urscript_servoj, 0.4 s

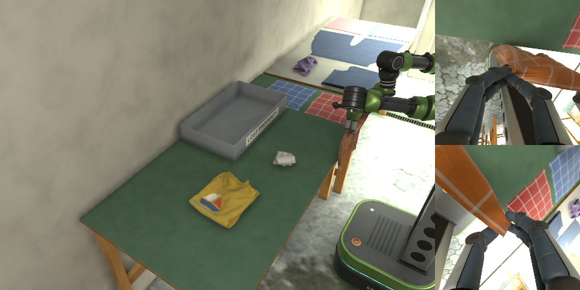R joints -54 -11 114 12 -105 87, 298 7 186, 41 -24 -88, 76 -44 47, 0, tips 0 -4 146, 12 4 148, -12 4 147. L joints 27 -22 119 52 -113 82, 298 214 187, -1 -21 -98, 9 -97 21, 0, tips 0 6 145, 12 -5 147, -12 -4 147. Torso joints 807. Base. Camera 50 1399 1004, 49 -61 -62, -80 -60 -4
servoj([-0.9481, -0.1884, 1.9939, 0.2089, -1.8275, 1.5254]) # right
rq_move(255) # right
set_thumb([0.000, -0.004, 0.146]) # right
set_index([0.012, 0.004, 0.148]) # right
set_middle([-0.012, 0.004, 0.147]) # right
servoj([0.4748, -0.3855, 2.0758, 0.9015, -1.9649, 1.4385]) # left
rq_move(255) # left
set_thumb([0.000, 0.006, 0.145]) # left
set_index([0.012, -0.005, 0.147]) # left
set_middle([-0.012, -0.004, 0.147]) # left
set_torso([0.807])
set_base([0.000, 0.000, 0.0000])

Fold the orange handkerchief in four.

servoj([-0.9568, -0.0952, 1.7169, 0.2018, -1.8568, 1.4160]) # right
set_thumb([0.000, 0.011, 0.138]) # right
set_index([0.012, -0.009, 0.141]) # right
set_middle([-0.012, -0.008, 0.142]) # right
servoj([0.4351, -0.3261, 1.8539, 0.8371, -1.8946, 1.4115]) # left
set_thumb([0.000, -0.008, 0.139]) # left
set_index([0.012, 0.008, 0.141]) # left
set_middle([-0.012, 0.007, 0.142]) # left
set_base([0.000, 0.000, -0.0003])
